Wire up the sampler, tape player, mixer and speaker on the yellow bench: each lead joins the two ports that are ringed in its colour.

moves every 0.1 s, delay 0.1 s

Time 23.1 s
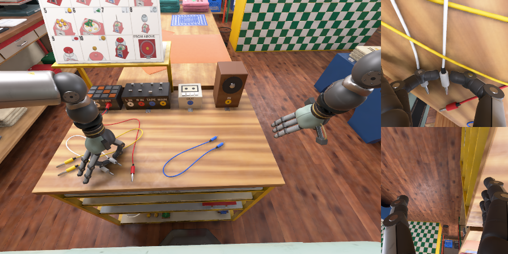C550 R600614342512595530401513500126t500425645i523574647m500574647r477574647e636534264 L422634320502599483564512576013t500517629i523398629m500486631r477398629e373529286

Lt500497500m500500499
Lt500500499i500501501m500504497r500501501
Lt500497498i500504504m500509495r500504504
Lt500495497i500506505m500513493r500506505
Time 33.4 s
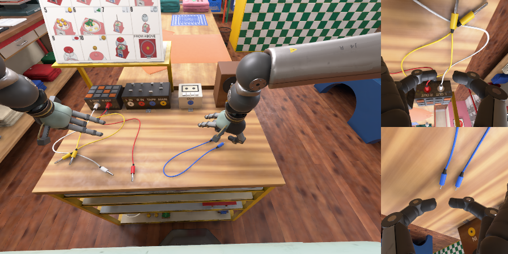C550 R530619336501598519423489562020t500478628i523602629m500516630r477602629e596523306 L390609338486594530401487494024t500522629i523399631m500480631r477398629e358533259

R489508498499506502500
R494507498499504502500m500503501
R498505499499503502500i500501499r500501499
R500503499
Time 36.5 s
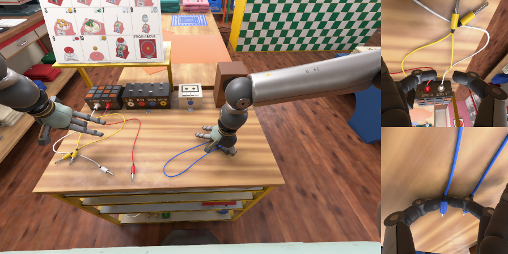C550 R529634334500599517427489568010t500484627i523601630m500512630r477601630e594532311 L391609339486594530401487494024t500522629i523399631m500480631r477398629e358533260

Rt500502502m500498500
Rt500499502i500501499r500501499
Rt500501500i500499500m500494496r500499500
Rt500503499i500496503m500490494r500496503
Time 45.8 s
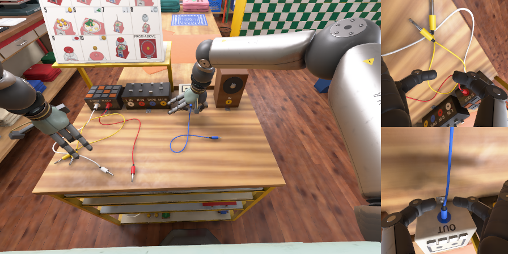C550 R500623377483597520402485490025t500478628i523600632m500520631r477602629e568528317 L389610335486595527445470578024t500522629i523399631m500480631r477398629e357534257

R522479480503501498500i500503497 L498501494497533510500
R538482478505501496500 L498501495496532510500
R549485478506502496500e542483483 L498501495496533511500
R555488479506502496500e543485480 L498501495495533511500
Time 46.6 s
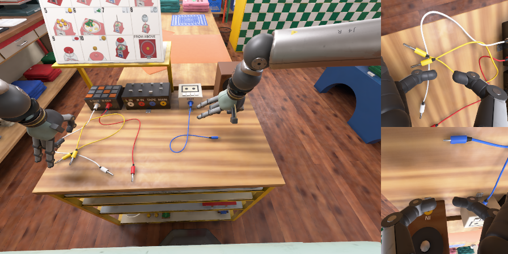C550 R539612360496594533400498494024t500478628i523602629m500520631r477602629e602517300 L386612331486595527546482587024t500522629i523399631m500480631r477398629e355537253

R556495482499502496500e537501472 L498503495490532509500
R558496482499502495500e535503471 L498504495489532508500
R557497483499502495500e532505470 L499504495487532506500
R557497484499502496500e531507468 L499504496485532505500
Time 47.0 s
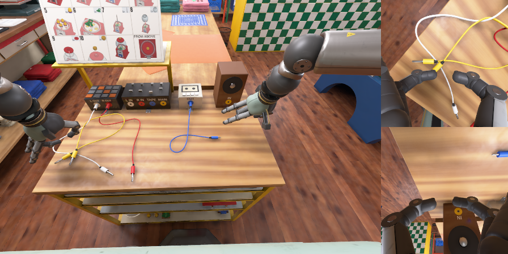C550 R564610352502595532400504496024t500478628i523602629m500520631r477602629e618519287 L385614329486598516583502556024t500522629i523399631m500480631r477398629e357535257

R557497484498502496500e529510468 L498505496484532504500
R556498484498501495500e527512468 L498506496484531502500
R553499485499501495500e524514469 L498509496484529500500
R549498486500502496500e520515471 L499510497485527500500
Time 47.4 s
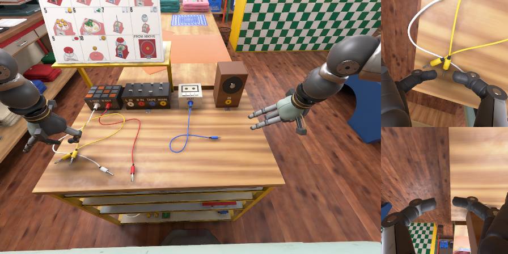C550 R589610345508595530400509498024t500478628i523602629m500520631r477602629e631525271 L383618327487599498599513510024t500522629i523399631m500480631r477398629e361529266

R537498490501502497500e514512478 L499510498489522499500e512492520
R525499493501501497500 L500509498493515499500
R513499496 L500505498497508499500
R503499498
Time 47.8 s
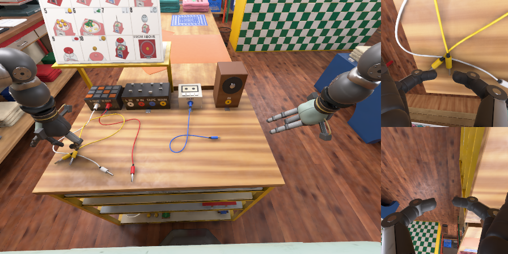C550 R601609342512595530401513499024t500478628i523602629m500520631r477602629e636529263 L383622327486598489598512484024t500522629i523399631m500480631r477398629e364527272

hold
hold
hold
hold
L499500499
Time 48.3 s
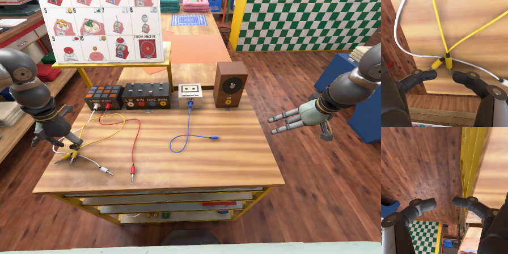C550 R601609342512595530401513499024t500478628i523602629m500520631r477602629e636529263 L383622327487599490598512484024t500522629i523399631m500480631r477398629e364527271

R499499499
hold
L500499500
hold
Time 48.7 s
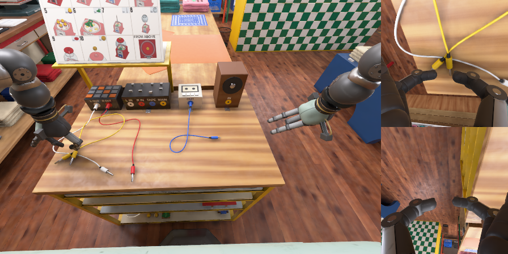C550 R601609342512595530401513499024t500478628i523602629m500520631r477602629e636529263 L383622327487599490598512484024t500522629i523399631m500480631r477398629e364527271

hold
L502510499500501500500
L503520500500503500500
L503521500
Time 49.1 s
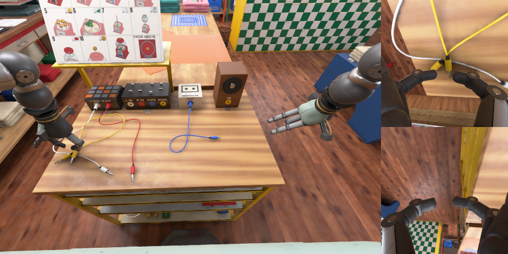C550 R600609342512595530401513499024t500478628i523602629m500520631r477602629e636529263 L384626327486599490598512482024t500522629i523399631m500480631r477398629e365529273

L503516499
L505509498
R500499499 L508505497
L510503498
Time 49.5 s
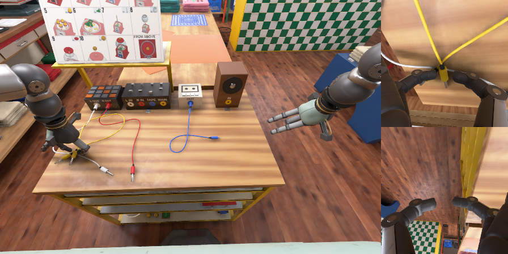C550 R600609342512595530401513499024t500478628i523602629m500520631r477602629e636529263 L386632327486599490598512482024t500522629i523399631m500480631r477398629e365531275

L510503498
L508505498
L506506498
L503503498
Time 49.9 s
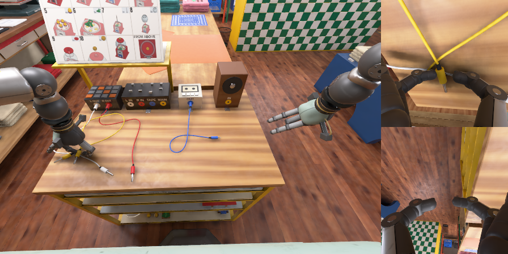C550 R600609342512595530401513499024t500478628i523602629m500520631r477602629e636529263 L390634326486599490598512482024t500522629i523399631m500480631r477398629e366531276

hold
hold
hold
hold
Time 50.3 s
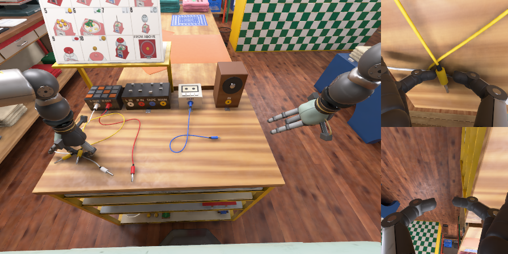C550 R600609342512595530401513499024t500478628i523602629m500520631r477602629e636529263 L390634326486599490598512482024t500522629i523399631m500480631r477398629e366531277

L499498503501495501500t500499500m500501500
L499497507501491501500t500496500m500504500
L500498505501494500500t500495500m500505500
Lm500505500
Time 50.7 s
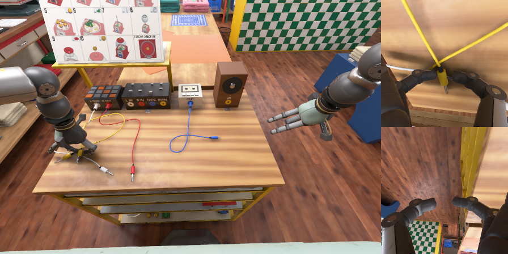C550 R600609342512595530401513499024t500478628i523602629m500520631r477602629e636529263 L390634328486599490599513490019t500520629i523399631m500483631r477398629e367531278

Lt500496500m500505500
Lt500497500m500505500
Lt500497500m500505500
Lt500496500m500505500
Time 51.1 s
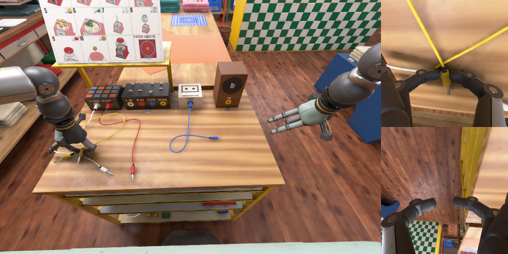C550 R600609342512595530401513499024t500478628i523602629m500520631r477602629e636529263 L390634328486599490599513490011t500516630i523399631m500487631r477398629e367531278

Lt500499498i500499499m500504497r500501501
Lt500496497i500502502m500508495r500506505
Lt500494495i500506505m500511492
Li500508506m500510494r500506505
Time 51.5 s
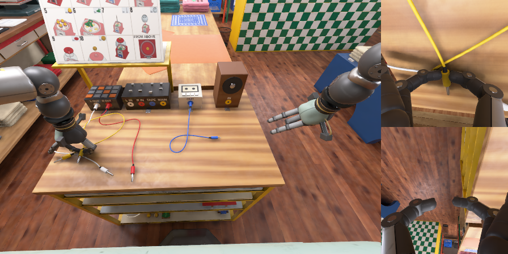C550 R600609342512595530401513499024t500478628i523602629m500520631r477602629e636529263 L390634328486599490599513490008t500516629i523401632m500489630r477402633e367531278

L500496499t500493496i500508506m500511494r500506505
L500492499i500506505m500511495r500507505
L500489499i500507504r500507505
L500488499r500507504e503493501
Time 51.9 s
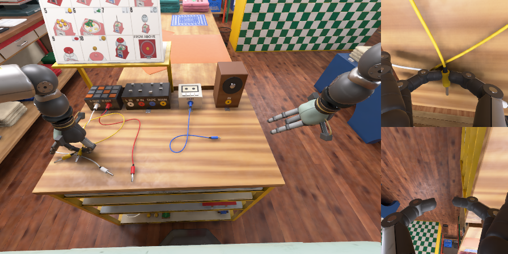C550 R600609342512595530401513499024t500478628i523602629m500520631r477602629e636529263 L390631328486599490599513490008t500515628i523409639m500490630r477409638e367530277

L500487499i500502501m500511494r500507504e503491500
L500486499
L500491498i500495497r500507504
hold
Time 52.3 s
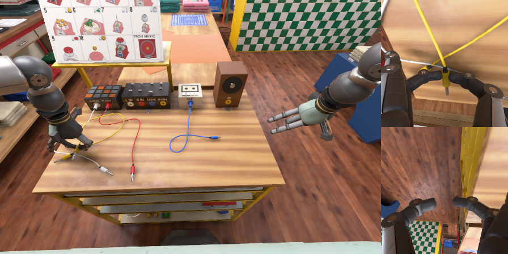C550 R600609342512595530401513499024t500478628i523602629m500520631r477602629e636529263 L390626328487599490599513490008t500515628i523416643m500490630r477416642e367527276

hold
hold
hold
L502493500502494500500t500491495i500499499m500514492
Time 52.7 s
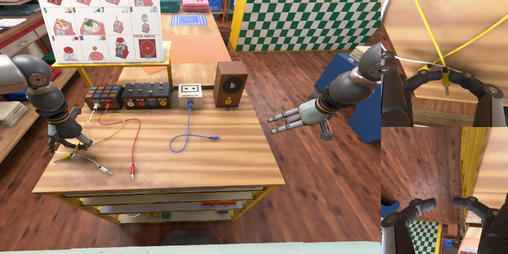C550 R600609342512595530401513499024t500478628i523602629m500520631r477602629e636529263 L390626328487599490599513490008t500515628i523412641m500490630r477419644e367527276

L506487501505487500500t500485491i500498498m500522484r500499499
L512482504509480499500t500481487i500498499m500527478r500500499
L518480506513475497500m500527478r500501500
L522481507514472496500t500481487i500497498m500528477r500502501
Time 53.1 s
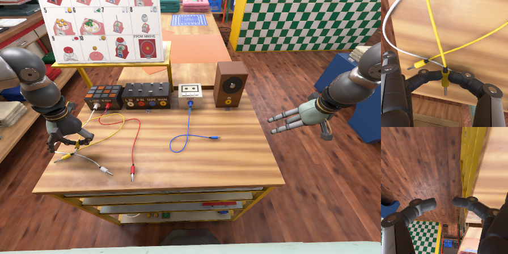C550 R600609342512595530401513499024t500478628i523602629m500520631r477602629e636529263 L395619330490600500597510520006t500514628i523413641m500490630r477420644e364527271

L524483508514471496500r500502501
L527484510514470495500
L528486511514469494500e502494501
L528489510512470493500
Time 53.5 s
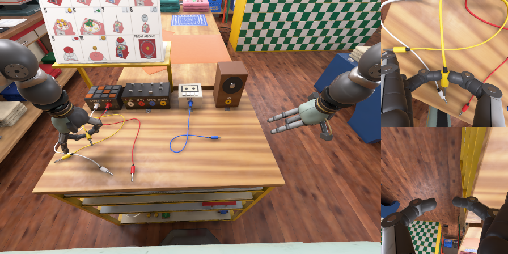C550 R600609342512595530401513499024t500478628i523602629m500520631r477602629e636529263 L407612335493598518578494562006t500513628i523413642m500490630r477422645e364526270

L529490511511470491500
L530492511509469490500
L530494512508469489500
L531496513506469489500
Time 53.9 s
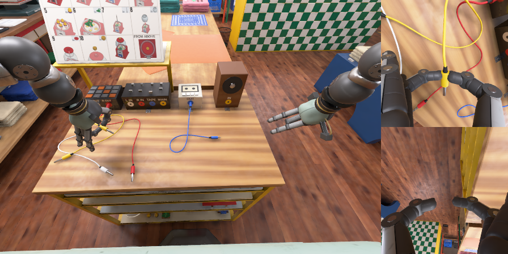C550 R600609342512595530401513499024t500478628i523602629m500520631r477602629e636529263 L420609341496596529540475588006t500513628i523413642m500490630r477422645e368524275

L531497513504469488500e517493522
L531499513502469487500e519494523
L531502513501469486500e519498523
L530504514499469486500e519501523
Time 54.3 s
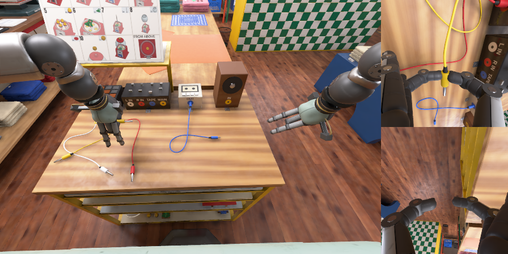C550 R600609342512595530401513499024t500478628i523602629m500520631r477602629e635529263 L434609347499595532491469594006t500513628i523413642m500490630r477422645e376522285

L530505514496469485500e520504523
L530507514494470485500e521506523
L530509515493471485500
L528511516491471485500
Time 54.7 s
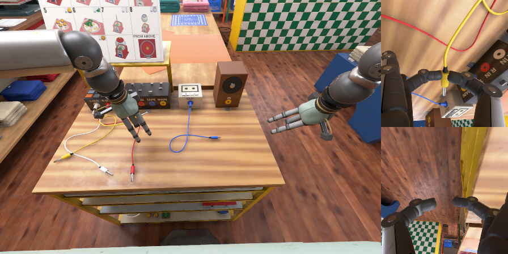C550 R600609342512595530401513499024t500478628i523602629m500520631r477602629e635529263 L448612354507597525444483581006t500513628i523413642m500490630r477422645e384524295

L527512516489471485500
L527513517488471486500
L525514517487472487500
L522514518487473487500
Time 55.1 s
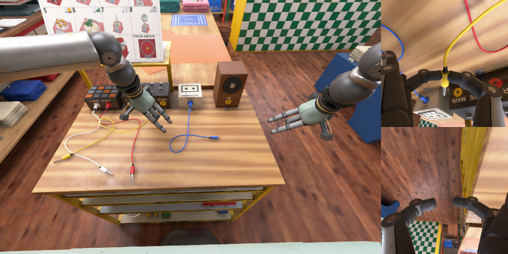C550 R600609342512595530401513499024t500478628i523602629m500520631r477602629e635529263 L460619362519597512413511548006t500513628i523413642m500490630r477422645e393532304

L519514518488476488500
L514512515490481491500
L508508512493487494500
L503505508496491496500
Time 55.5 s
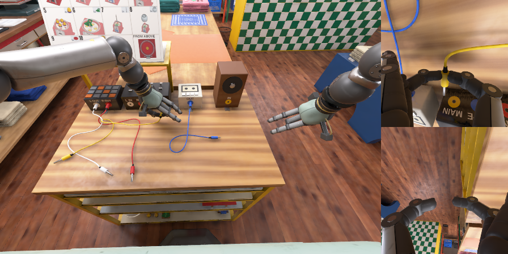C550 R600609342512595530401513499024t500478628i523602629m500520631r477602629e635529263 L467624369530595504406529517006t500513628i523413641m500490630r477422645e399539308

L501503505499495498500
L500501502500498499500
hold
L499499499
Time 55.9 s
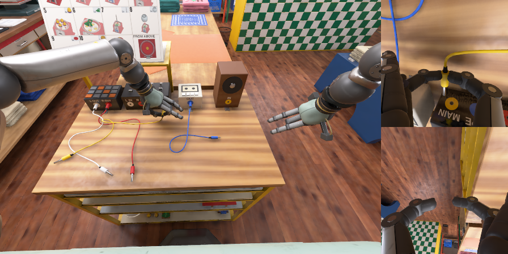C550 R600609342512595530401513499024t500478628i523602629m500520631r477602629e635529263 L467625370531595504406531513006t500513628i523413641m500490630r477422645e400541309

hold
hold
hold
L498499499
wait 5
L498500503498496500500
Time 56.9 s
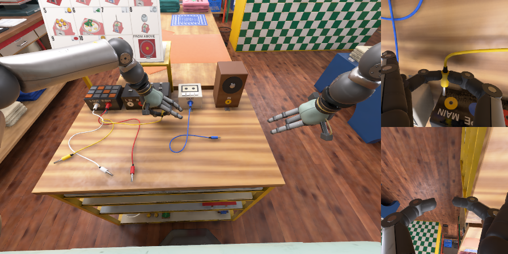C550 R600609342512595530401513499024t500478628i523602629m500520631r477602629e635529263 L467625371531595504406531513006t500513628i523413641m500490630r477422645e400541309

L496501508497493500500
L496502511497493500500
L497501512498494500500e514498506
L498500511499497500500
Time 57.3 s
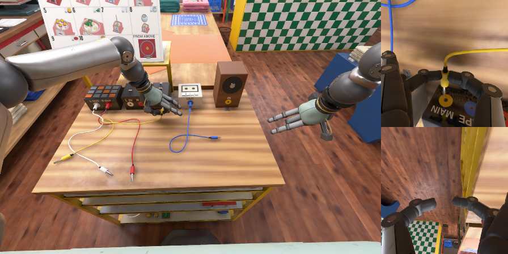C550 R600609342512595530401513499024t500478628i523602629m500520631r477602629e635529263 L466626375531595503405531502006t500513628i523413641m500490630r477422645e404541311

L498499510
L499499510
L499499510
L499499509503501500500
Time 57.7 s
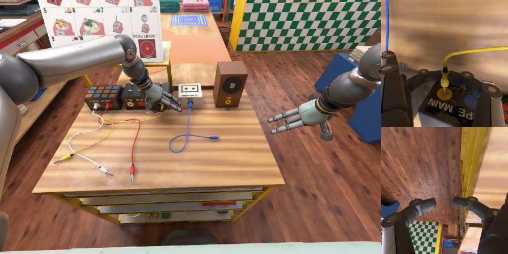C550 R600609342512595530401513499024t500478628i523602629m500520631r477602629e635529263 L465626380531595503405531501006t500513628i523413641m500490630r477422645e409541313

L499499509507502501500
L499499509510504501500
L499499508512505501500
L500497509512504500500
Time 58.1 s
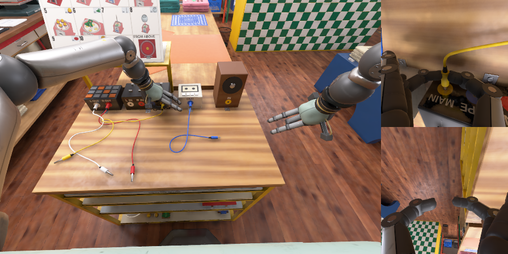C550 R600609342512595530401513499024t500478628i523602629m500520631r477602629e635529263 L465627383530595513405528510006t500514628i523413641m500490630r477422645e405541312

L500496512510504500500
L500496515
L500496517
L500497512
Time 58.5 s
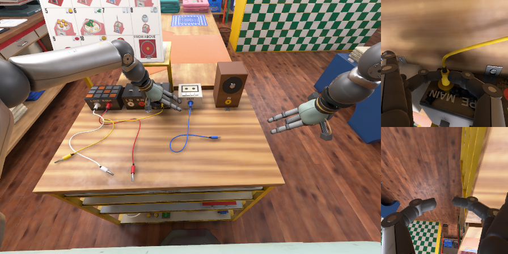C550 R600609342512595530401513499024t500478628i523602629m500520631r477602629e635529264 L465627387530594518405527515007t500514629i523413641m500489630r477422645e404541312

hold
hold
hold
L500497503t500485490i500499499m500524484
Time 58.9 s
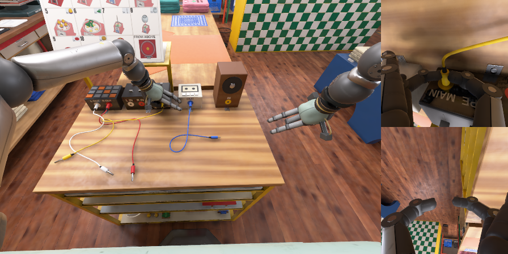C550 R600609342512594530401513499024t500478628i523602629m500520631r477602629e635529264 L465627387530594519405527515007t500514629i523413641m500489630r477422645e405542312

L500498498t500495497m500509496
L500499497t500500499i500499500m500501500
L500499497t500501500i500498499m500499500
hold
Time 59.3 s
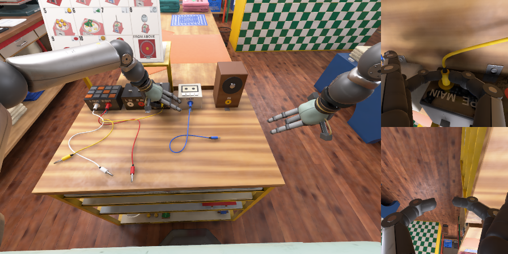C550 R600609342512595530401513499024t500478628i523602629m500520631r477602629e635529263 L465626385530593520405527515009t500516629i523414642m500489631r477422645e402541310

L500499496t500501500m500499500
L501495489t500503500m500497500
L500491481t500507500i500495497m500493500r500492496
L497484479500496501500t500508500i500493495m500492500r500486492
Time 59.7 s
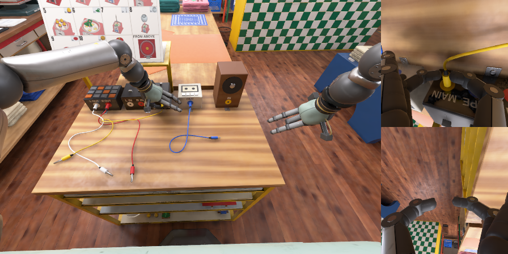C550 R600609342512595530401513499024t500478628i523602629m500520631r477602629e635529263 L465625381530593520405527516015t500518629i523412641m500486630r477421644e399540308

L492479479499491502500t500505499i500489491m500494500r500486492
L481480476498483504500t500501500r500487491e485486489
L469484472498475505500i500493495r500489492e480487485
L460488470499470505500r500491493e475491481
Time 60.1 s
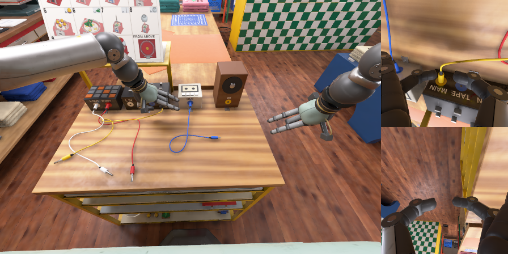C550 R600609342512595530401513499024t500478628i523602629m500520631r477602629e635529263 L457616371519595524403522490025t500523629i523406636m500480631r477405635e390535303

L456491469500469504500t500499500
L452493468501468502500i500495496r500496497e473491475
L450495468501467500500i500495495e474484471
L449497468500467498500e473487468
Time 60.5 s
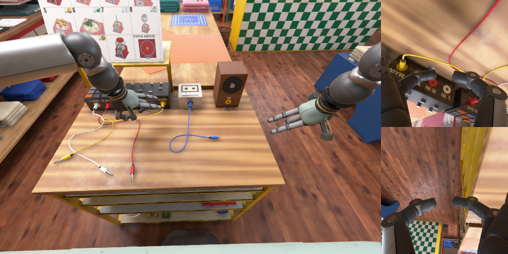C550 R600609342512595530401513499024t500478628i523602629m500520631r477602629e635529263 L436613357503595531419520446024t500522629i523400631m500480631r477398629e378530291

L449498468500467496500e474491466
L448500468499467495500i500496496e474497464
L448501468498467494500i500496496e474507463
L448502469496467494500i500496496e478507465
